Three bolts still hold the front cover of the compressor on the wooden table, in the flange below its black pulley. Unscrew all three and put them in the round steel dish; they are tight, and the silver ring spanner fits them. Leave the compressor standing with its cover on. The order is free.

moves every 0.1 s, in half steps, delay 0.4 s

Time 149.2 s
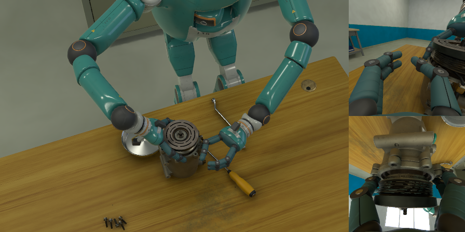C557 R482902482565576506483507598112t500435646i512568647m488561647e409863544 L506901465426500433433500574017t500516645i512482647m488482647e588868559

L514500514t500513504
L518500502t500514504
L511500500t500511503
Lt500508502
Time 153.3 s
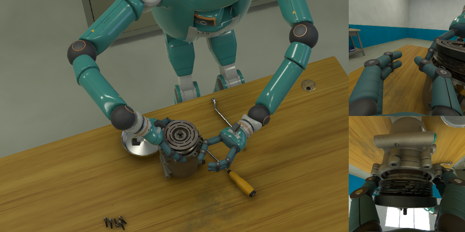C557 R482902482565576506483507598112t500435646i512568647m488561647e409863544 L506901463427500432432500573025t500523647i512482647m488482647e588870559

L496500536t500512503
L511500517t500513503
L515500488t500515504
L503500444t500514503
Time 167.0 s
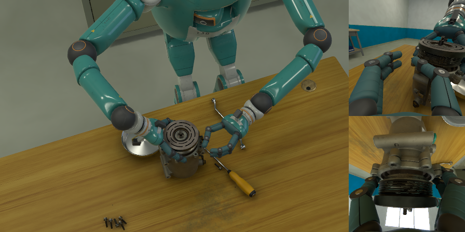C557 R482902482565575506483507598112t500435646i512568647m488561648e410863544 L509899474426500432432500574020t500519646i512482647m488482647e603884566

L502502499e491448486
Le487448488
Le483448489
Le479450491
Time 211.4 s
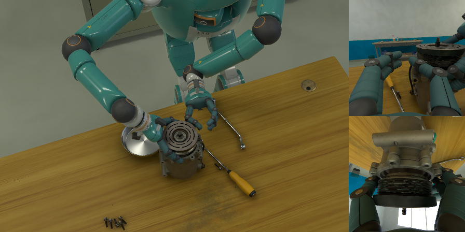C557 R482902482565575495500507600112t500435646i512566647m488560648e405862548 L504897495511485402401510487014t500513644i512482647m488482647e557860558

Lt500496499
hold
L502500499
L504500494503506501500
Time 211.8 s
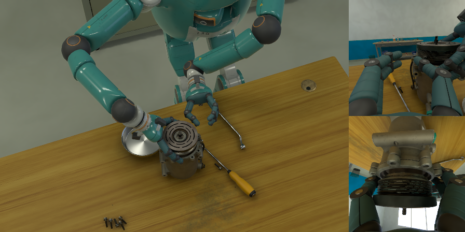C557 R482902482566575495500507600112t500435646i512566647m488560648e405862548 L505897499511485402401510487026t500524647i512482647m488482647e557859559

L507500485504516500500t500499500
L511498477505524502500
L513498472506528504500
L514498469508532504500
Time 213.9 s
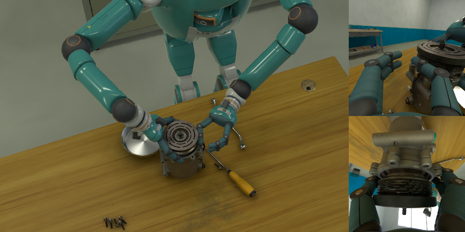C557 R482902482566575495500507600112t500435646i512566647m488560648e405861548 L506897477449500414414500551020t500519646i512482647m488482647e585850559

L500510500
R500500500500500500500 L500500500
hold
hold
hold
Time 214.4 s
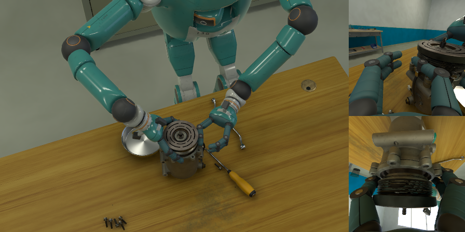C557 R483902482566575495500507600112t500435646i512566647m488560648e405862548 L506898477449499414414500551020t500519646i512482647m488482647e585850559

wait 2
L500500500497500499500
L506494498491494499500
L509488495484488497500
L507486489480492497500
L503492486480498499500
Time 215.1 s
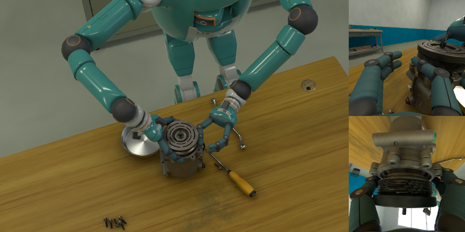C557 R483902482566575495500507600112t500435646i512566646m488560648e405862548 L506898477449499414414500551020t500519646i512482647m488482647e585850559

L502508493489500500500
L500524504496500500500
L496526529
L492532554
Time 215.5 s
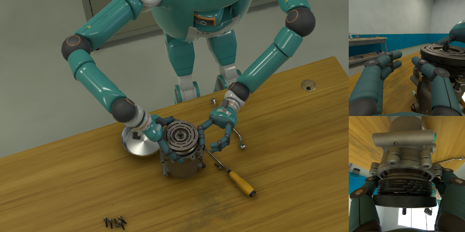C557 R483902482566575495500507600112t500435646i512566646m488560648e405862548 L508895475453490412412508546020t500519646i512482647m488482647e583852558

L491534557
L491530546t500505501
L488502526t500508502
L492484507t500510503
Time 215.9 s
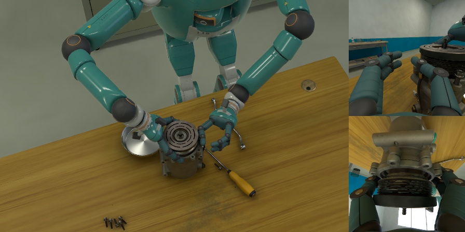C557 R482902482566575495500507600112t500435646i512566646m488560648e405862548 L508897478454486412411508545018t500516645i512482647m488482647e583855558

L498470460t500511503e489480500
L504476424t500511503
L506500442t500501500
L502520482t500497499
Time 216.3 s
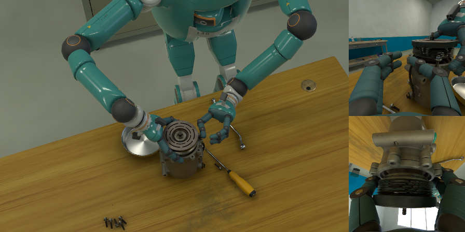C557 R482902482566575495500507600112t500435646i512566646m488560647e405862548 L507899486453487412412509546014t500513644i512482647m488482647e585856558

L500522511t500495499
L498524524t500496499
L496526536
L494528543
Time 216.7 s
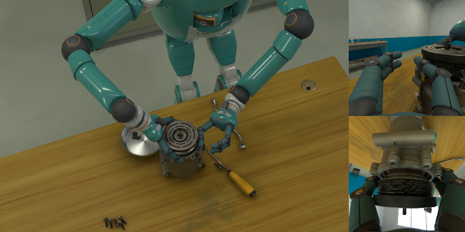C557 R482902482566575495500507600112t500435646i512566646m488560648e405862548 L508896475453486413412509546024t500523646i512482647m488482647e582855558

L491530544
L487518539t500506502
L489500528t500508502
L495484508t500510503
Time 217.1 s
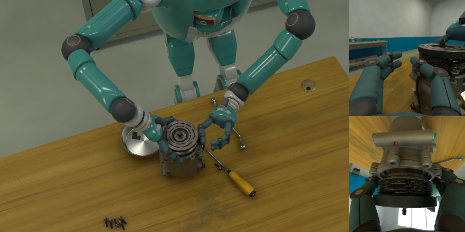C557 R482902482565575495500507600112t500435646i512566646m488560647e405862548 L508898480454487412411508546016t500515644i512482647m488482647e583855558

L501472461t500511503e492480501
L506478425t500509503
L506500442t500501500
L503522484t500497500
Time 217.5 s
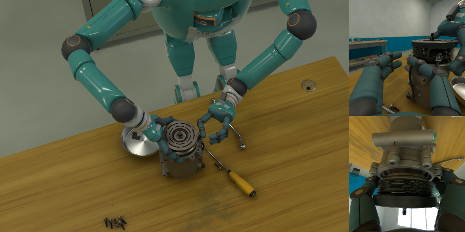C557 R482902482566575495500507600112t500435646i512566646m488560647e405862548 L507899486453487412412509546014t500513644i512482647m488482647e584856558

L500522513t500496499
L498524524t500497499
L496526536t500499499
L493528545
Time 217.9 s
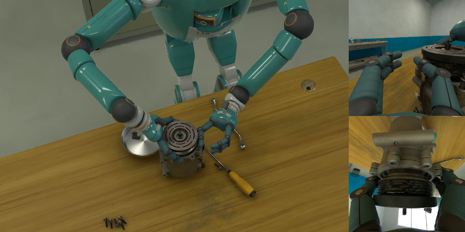C557 R482902482566575495500507600112t500435646i512566646m488560647e405862548 L507896475453486413412509546024t500523646i512482647m488482647e582855558

L490528547
L487514539t500506502
L491500527t500508502
L496484508t500509503
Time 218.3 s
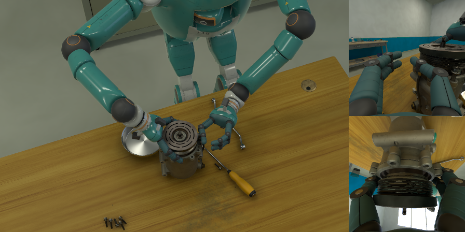C557 R482902482565575495500507600112t500435646i512566646m488560647e405862548 L508898480454487412411508546016t500514644i512482647m488482647e583855558

L501472461t500510503
L504478426e482494498
L507500444t500500499e484508497
L503520484t500497499
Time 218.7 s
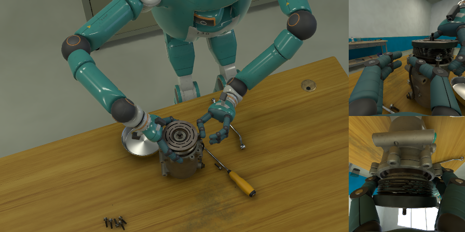C557 R482902482565575495500507600112t500435646i512566646m488560647e405862548 L507899486453487413412509546015t500514644i512482647m488482647e584856558

L500522513
Rt500529502i500484504 L498524524t500497500
Rt500530502 L496526536
L493528543
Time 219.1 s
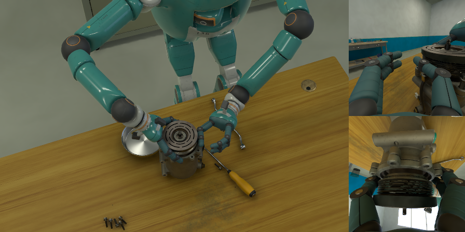C557 R482902482566575495500507600112t500435646i512566646m488560647e405862548 L507896475453486413412509546023t500522646i512482647m488482647e582855558

L489526545t500504501
L489514538t500507502
L491500529t500509502
L496486517t500510503
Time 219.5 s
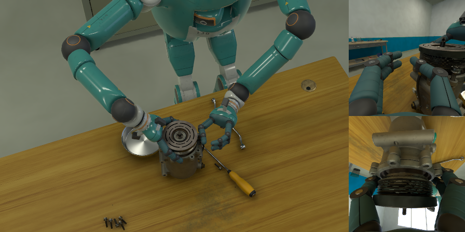C557 R482902482565575495500507600112t500435646i512566646m488560647e405862548 L508898480454487412411508546015t500514644i512482647m488482647e583855558

L495482508t500510503
Lt500509502
L501498502t500500499
Lt500497499
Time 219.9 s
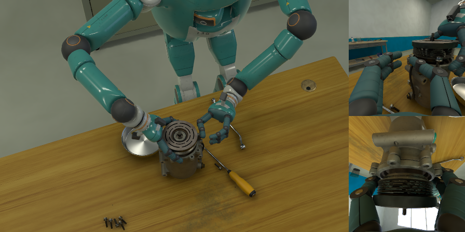C557 R482902482565575495500507600112t500435646i512567646m488560647e405862548 L507899486453487412412509546015t500514644i512482647m488482647e584855558

Lt500496499
hold
L505496479502496499500
L510488441503488501500t500499500
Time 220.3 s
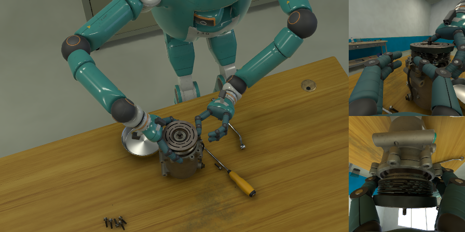C557 R482902482565575495500507600112t500435646i512567646m488560647e405862548 L506897486453487413412509546024t500523646i512482647m488482647e585854558

L508494435503486501500
L506514464
L500524506e493514498
L496526540e496504500
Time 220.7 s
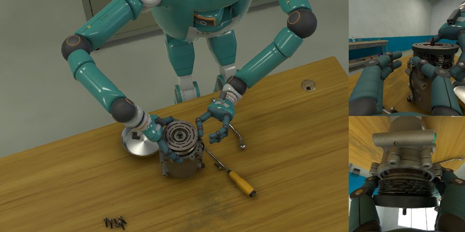C557 R482902482565575495500507600112t500435646i512567646m488560647e405862548 L507896483455488411411509544021t500520646i512482647m488482647e584853558

L489530555
L486530554
L486518537t500506501
L490490519t500508502
